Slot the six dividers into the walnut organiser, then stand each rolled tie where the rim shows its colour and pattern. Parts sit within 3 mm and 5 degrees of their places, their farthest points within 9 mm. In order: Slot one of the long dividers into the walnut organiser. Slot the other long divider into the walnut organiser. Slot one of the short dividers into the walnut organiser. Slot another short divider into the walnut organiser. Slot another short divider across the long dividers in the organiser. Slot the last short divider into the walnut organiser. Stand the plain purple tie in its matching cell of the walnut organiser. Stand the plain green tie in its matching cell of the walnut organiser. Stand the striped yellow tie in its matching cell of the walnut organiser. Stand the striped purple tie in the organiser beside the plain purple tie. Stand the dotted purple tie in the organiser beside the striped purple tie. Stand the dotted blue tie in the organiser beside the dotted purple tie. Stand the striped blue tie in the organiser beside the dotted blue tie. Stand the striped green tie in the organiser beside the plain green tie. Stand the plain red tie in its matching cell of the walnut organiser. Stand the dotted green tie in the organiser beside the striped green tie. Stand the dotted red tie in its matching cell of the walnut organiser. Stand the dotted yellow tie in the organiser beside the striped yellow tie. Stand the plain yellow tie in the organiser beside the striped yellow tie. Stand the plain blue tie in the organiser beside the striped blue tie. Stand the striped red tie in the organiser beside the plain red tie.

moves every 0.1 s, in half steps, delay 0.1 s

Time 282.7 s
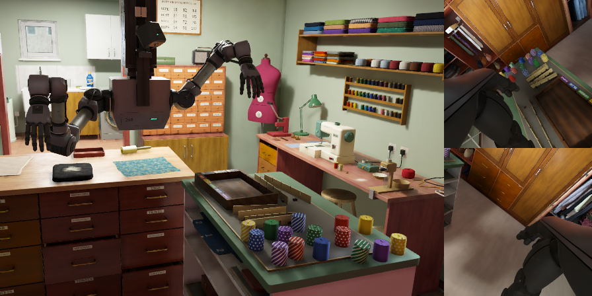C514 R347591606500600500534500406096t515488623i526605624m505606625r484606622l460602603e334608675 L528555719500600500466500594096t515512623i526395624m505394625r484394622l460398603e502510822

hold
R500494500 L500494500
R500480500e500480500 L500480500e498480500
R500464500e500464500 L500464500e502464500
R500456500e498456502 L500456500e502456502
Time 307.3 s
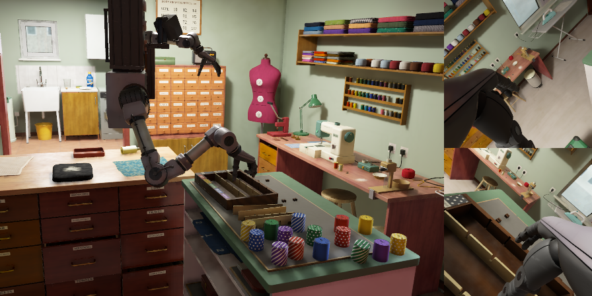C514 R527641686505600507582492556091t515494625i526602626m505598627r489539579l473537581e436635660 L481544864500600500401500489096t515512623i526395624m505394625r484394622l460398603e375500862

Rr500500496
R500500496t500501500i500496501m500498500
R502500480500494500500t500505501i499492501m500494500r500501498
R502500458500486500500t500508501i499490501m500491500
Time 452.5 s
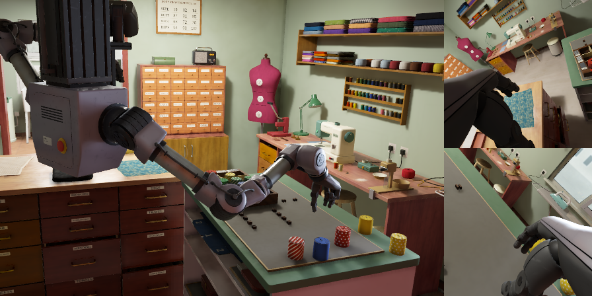C514 R592636588500600501576500565058t515510625i524583625m505584625r489540566l473538560e507612533 L376544718500600500436500423096t515512623i526395624m505394625r484394622l460398603e300500643

R550502407498510500500
R540508428500508498500
R530516445500508498500
R514512473
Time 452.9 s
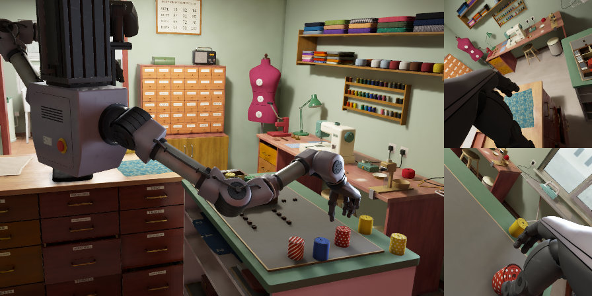C514 R602636570500600500581500559058t515510625i524583625m505584625r489540566l473538560e510606525 L376544718500600500436500423096t515512623i526395624m505394625r484394622l460398603e300500644

R505504492
hold
hold
hold
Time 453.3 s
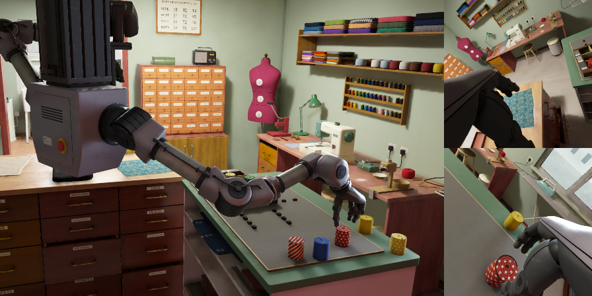C514 R604638566500600500582500557058t515510625i524583625m505584625r489540566l473538560e510605524 L376544718500600500436500423096t515512623i526395624m505394625r484394622l460398603e300500643

R500500500
R500510500
R500526500
R500540502t500503500i500497500m500496500
R500542502t500505500i500495500m500495500
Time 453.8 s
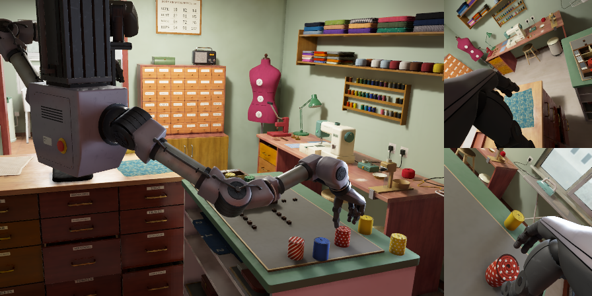C514 R604640566500600500582500557058t515510625i524583625m505584625r489540566l473538560e509606524 L376544718500600500436500423096t515512623i526395624m505394625r484394622l460398603e300500643

R500532502m500495500
R500518500t500504500i500495500m500495500
R500506500t500504500i500495500m500495500
Rt500504500i500495500m500495500
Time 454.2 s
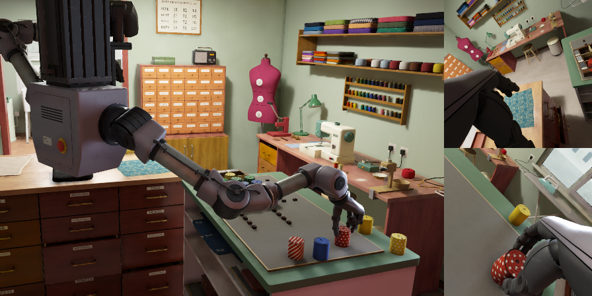C514 R604647567500600500582500557048t515515625i523578625m505578625r489540566l473538560e509608526 L376544718500600500436500423096t515512623i526395624m505394625r484394622l460398603e300500643

Rt500504500i500495500m500495500
Rt501500500i500499500m500499500
Rt501506499i500498499m500498499r500500499l500500499
R500488500t501512498i500496499m500496498r500500497l500500497
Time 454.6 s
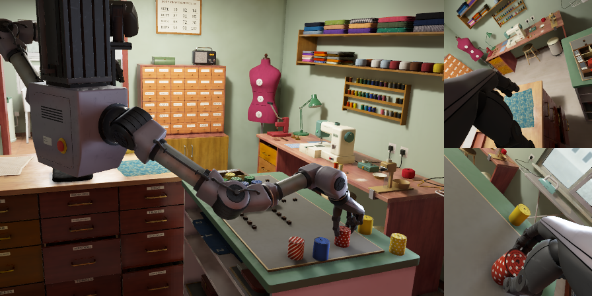C514 R604647567500600500582500557043t515516625i523574626m505574626r489540566l473538560e508608526 L376544718500600500436500423096t515512623i526395624m505394625r484394622l460398603e300500643

R500462500t501516497i499493499m500494498
R499434508500498500500t500514498r500500497
R492414523500494500500t501514498i499491499m500492499r500500497l500500498
R482420548500490502500l500500498
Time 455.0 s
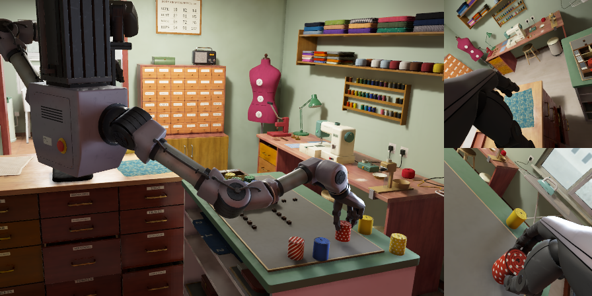C514 R604640567500600500582500558039t515519624i523574625m505573625r489540563l473538557e509606525 L376544718500600500436500423096t515512623i526395624m505394625r484394622l460398603e300500643

R472444573500488502500m500492498r500500497l500500498
R465474591500488500500r500501497l500500498
R462490598500488500500
R462496601500488500500m500494498r500501497l500501498
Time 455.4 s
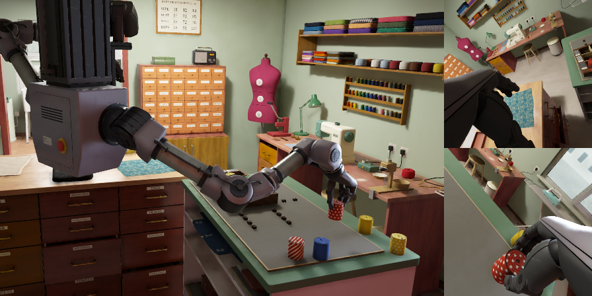C514 R599628580500600500577500564037t515519624i523572625m505571625r489541559l473538554e511606532 L376544718500600500436500423096t515512623i526395624m505394625r484394622l460398603e300500643

R460500602500488502500
R460500602500486500500
R462500600500486500500r500501499l500501499
R462498601500486500500
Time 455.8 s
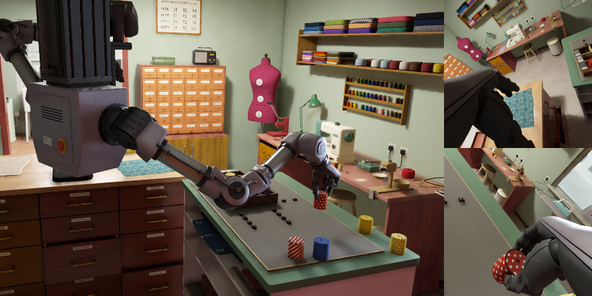C514 R591628601500600500571500570037t515520624i523572625m505571625r488542557l473539552e509611548 L376544718500600500436500423096t515512623i526395624m505394625r484394622l460398603e300499643

R462498600500488500500
R462500600500488500500i500494499r500501500l500501499
R460500602500488500500
R465500591500490500500
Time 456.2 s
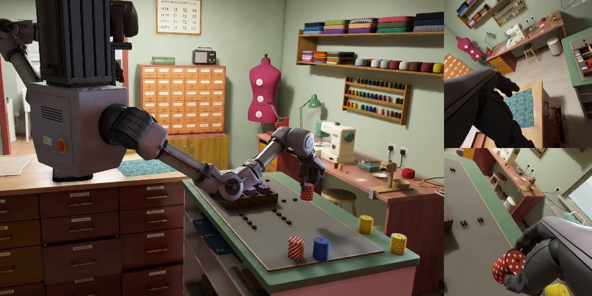C514 R582628622500600500564500577037t515520624i523572625m505571625r488543556l472540552e504612566 L376544718500600500436500423096t515512623i526395624m505394625r484394622l460398603e300499643

R470500575500492500500
R480500550
R492498523
hold
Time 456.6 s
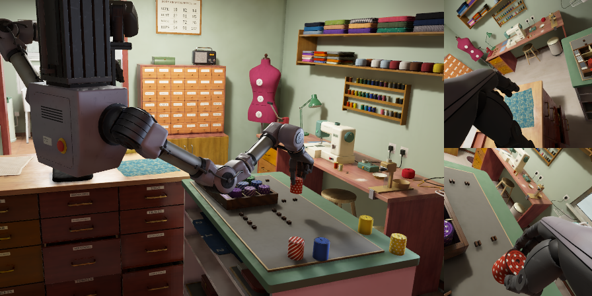C514 R577628637500600500560500580037t515520624i523572625m505571625r488543556l472540551e500610579 L376544718500600500436500423096t515512623i526395624m505394625r484394622l460398603e300500643

hold
R500500500
B501504503
B504514511
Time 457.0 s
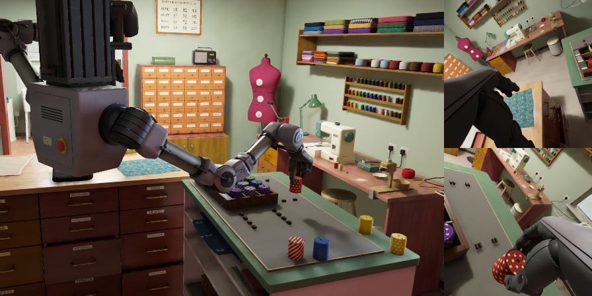C514 R576628639500600500560500580037t515520624i523572625m505571625r488543556l472540551e500610580 L376544718500600500436500423096t515512623i526395624m505394625r484394622l460398603e300500643

B508528523
B511542534
B513552542
B514558547
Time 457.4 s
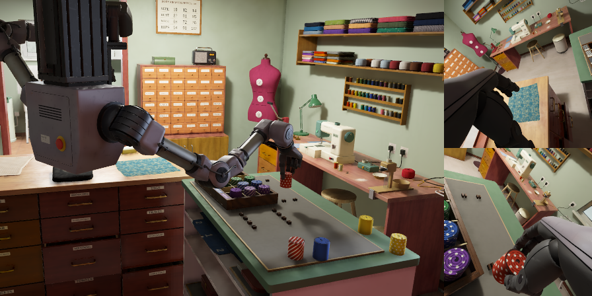C514 R569628653500600500556500583037t515520624i523572625m505571625r488543556l472540551e493610595 L365544724500600500439500421096t515512623i526395624m505394625r484394622l460398603e290500647

B514560549
B513556546
B512548539
B509537530
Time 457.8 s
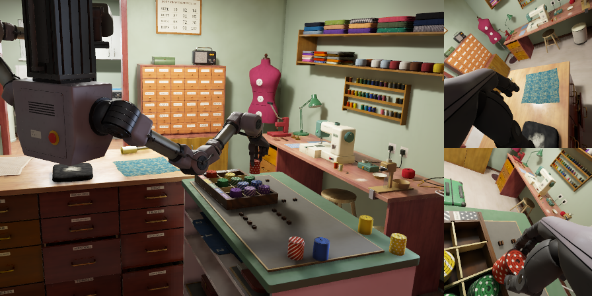C514 R540628697500600500544500590037t515520624i523572625m505571625r488543556l472540551e474610629 L329544739500600500450500413096t515512623i526395624m505394625r484394622l460398603e265500652

B506525520
B502510509
hold
hold
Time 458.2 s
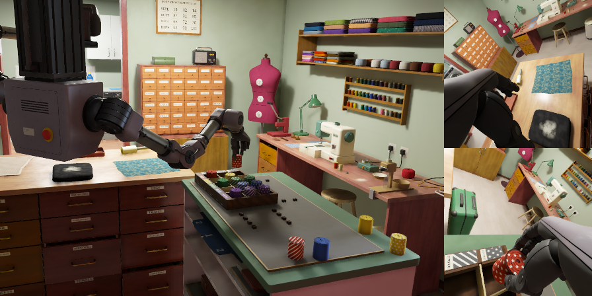C514 R521628721500600499537501593037t515520624i523572625m505571625r488543556l472540551e463610644 L307544746500600500458500409096t515512623i526395624m505394625r484394622l460398603e253500654

hold
hold
R500502500
R500522502
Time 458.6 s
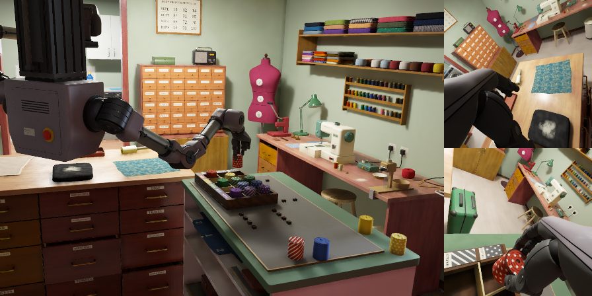C514 R522628720500600500537500593037t515520624i523572625m505571625r488543556l472540551e463610643 L308544745500600500457500410096t515512623i526395624m505394625r484394622l460398603e254500653

R500544502502500502500
R498566502t500513498m500495499
R500572500
R498560500
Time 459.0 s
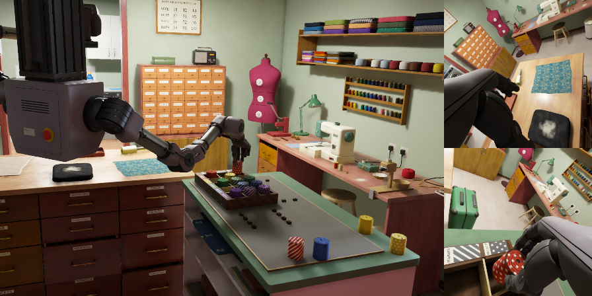C514 R522638720499600500537500593037t514520624i523572625m505572625r488543556l472540551e462613641 L308544745500600500457500410096t515512623i526395624m505394625r484394622l460398603e253500653

R500540500t501510498i500495499m500496499
R500518502t501503500i500498500m500498500
R500508500t501500500i500501500m500500499
R500500500t500499500m500501500
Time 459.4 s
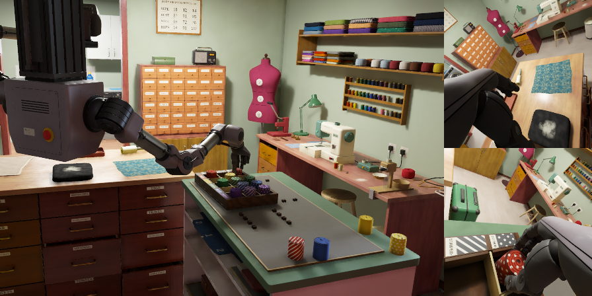C514 R522645721499600501537500593038t514519625i523572626m505572626r488543556l472540551e461615640 L308544745500600500457500410096t515512623i526395624m505394625r484394622l460398603e253500653

R500498500i500501500
R500496500t500499500i500501500m500501500
Rt500498500i500503500m500503500
Rt501494500i501508500m500508500r500499503l500499502
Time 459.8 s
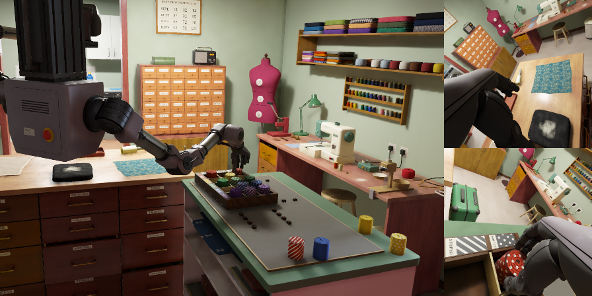C514 R521645720499600501537500593041t514517625i523574626m505574625r488543556l472540551e461615640 L308544745500600500457500410096t515512623i526395624m505394625r484394622l460398603e253500653

R500498500t501491500i501509500m500510500r500499505l500499504
Rt501494500m500507500r500499505l500499504
Rr500499505l500499505
Rr500499504l500499504
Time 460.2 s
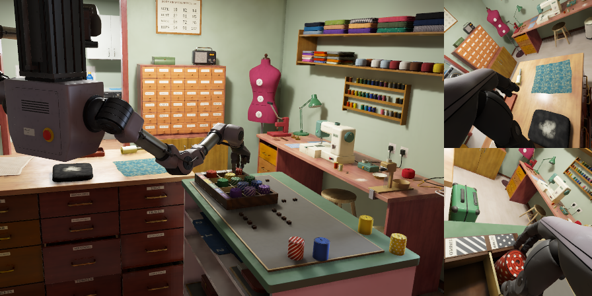C514 R521644720499600501537500593059t515510625i524583626m505583625r488542561l473539555e461615640 L308544745500600500457500410096t515512623i526395624m505394625r484394622l460398603e253500653

Rr500498504l500499504
hold
R502500498t500501500
Rr500500501
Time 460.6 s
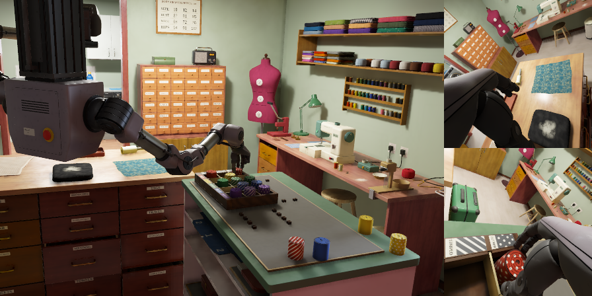C514 R521644720499600501537500593059t515509625i524584626m505584625r489540565l473538559e461615640 L308544745500600500457500410096t515512623i526395624m505394625r484394622l460398603e253500653

hold
hold
R500484500
R500468500
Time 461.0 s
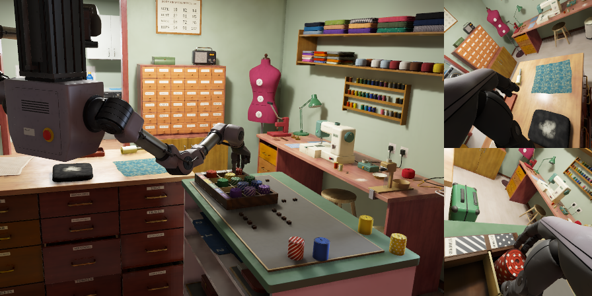C514 R522644720499600500537500593058t515510625i524584626m505584625r489540566l473538559e461615640 L308544745500600500457500410096t515512623i526395624m505394625r484394622l460398603e253500653

R500456500500506500500
R500460500498512500500
R500474502
hold
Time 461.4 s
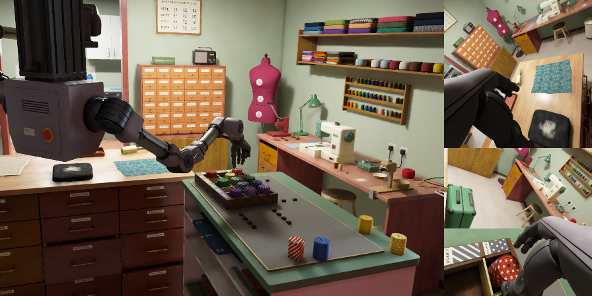C514 R522637720499600500541500591058t515510625i524584626m505584625r489540566l473538559e461614641 L308544745500600500457500410096t515512623i526395624m505394625r484394622l460398603e253500653

hold
hold
B500499500
B499496499
B497490497
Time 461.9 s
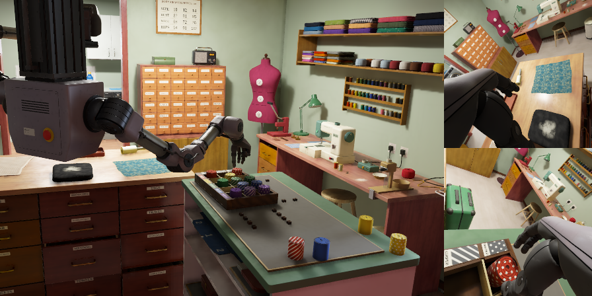C514 R522636720499600500542501591058t515510625i524584626m505584625r489540566l473538559e461613642 L308544745500600500457500410096t515512623i526395624m505394625r484394622l460398603e254500653

B495483495
B493476494
B491469492
B489462490
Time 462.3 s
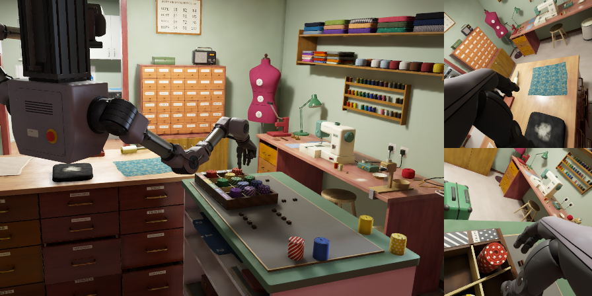C514 R530636712499600500543501590058t515510625i524584626m505584625r489540566l473538559e467613636 L316544740500600500456500410096t515512623i526395624m505394625r484394622l460398603e259500650

B487455488
B486451487
B484445486
B482441484
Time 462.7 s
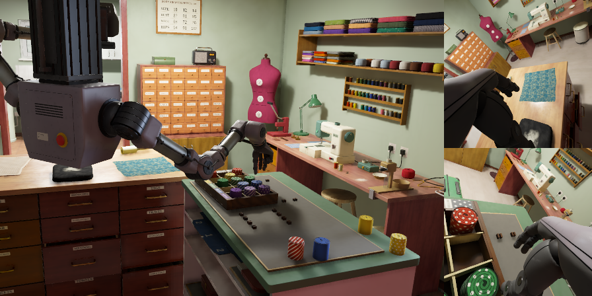C514 R548636693499600500546501589058t515510625i524584626m505584625r489540566l473538559e481613620 L336544729500600500453500412096t515512623i526395624m505394625r484394622l460398603e274500641

B481438483
B481435482
B480432482
B479428481
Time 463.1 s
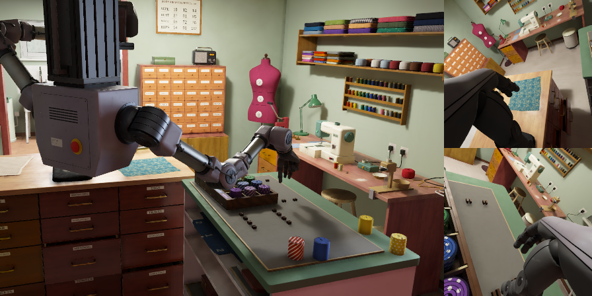C514 R569636669499600500550500587058t515510625i524584626m505584625r489540566l473538559e502613596 L358544714500600500449500414096t515512623i526395624m505394625r484394622l460398603e296499627

R500500498500500498500 B478427481
B479429481
B479429481
B479429481
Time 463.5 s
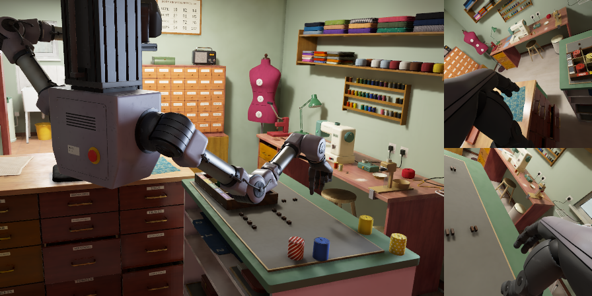C514 R598636632500600500555500583058t515510625i524584626m505584625r489540566l473538559e524614567 L391544689500600500444500417096t515512623i526395624m505394625r484394622l460398603e320499609

B480432482
B480434483
B481437483
B482440484
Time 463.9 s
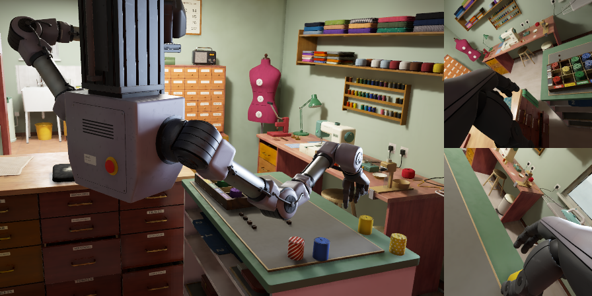C514 R621636599500600500560500580058t515510625i524584626m505584625r489540566l473538559e544614538 L417544667500600500440500420096t515512623i526395624m505394625r484394622l460398603e343499591

B484446486
B486451487
B487455488
B489461489
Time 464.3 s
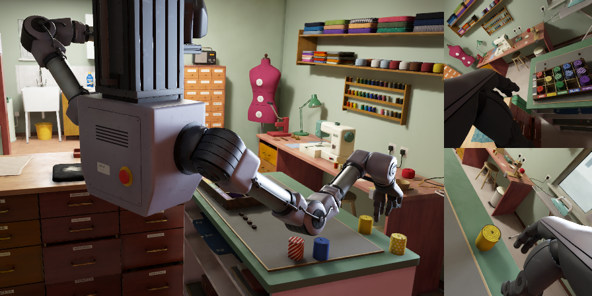C514 R638636572500600500563500578058t515510625i524584626m505584625r489540566l473538559e559614513 L437544649500600500436500423096t515512623i526395624m505394625r484394622l460398603e360499575

B491468492
B493475493
B495481495
B497488497
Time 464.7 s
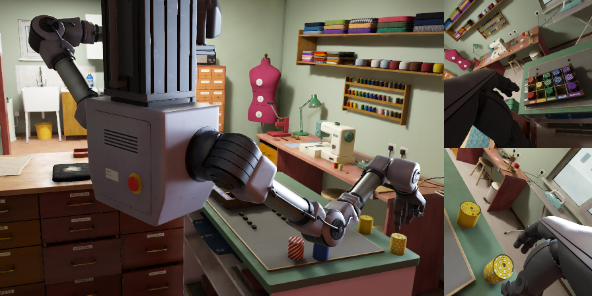C514 R648636556500600500565500576058t515510625i524584626m505584625r489540566l473538559e567614498 L448544638500600500435500424096t515512623i526395624m505394625r484394622l460398603e371500565

hold
hold
R498502502 B500500500
R497510510
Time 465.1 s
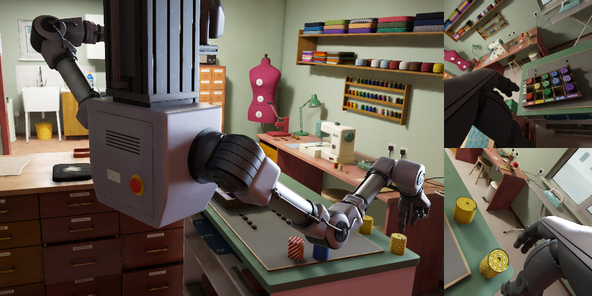C514 R649636554500600500565500576058t515510625i524584626m505584625r489540566l473538559e569614495 L450544637500600500434500425096t515512623i526395624m505394625r484394622l460398603e373500563

R496524520
R492540527500498500500
R492552525t500501500i500499500m500498500
R493552517500498500500t500505500i500495500m500495500
